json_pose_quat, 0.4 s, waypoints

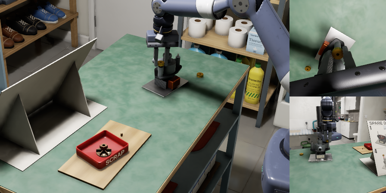R 612 -224 127, 0 0 -100, 89 45 0, 25. Camera 159 1270 969, 27 -80 -54, -94 -34 3
{"arm": {"position": [0.612, -0.224, 0.127], "rotation": [0.001, 0.524, 0.851, 0.000], "gripper": 0.025}}

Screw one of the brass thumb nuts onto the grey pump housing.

{"arm": {"position": [0.612, -0.224, 0.125], "rotation": [0.001, 0.852, 0.523, -0.001], "gripper": 0.001}}
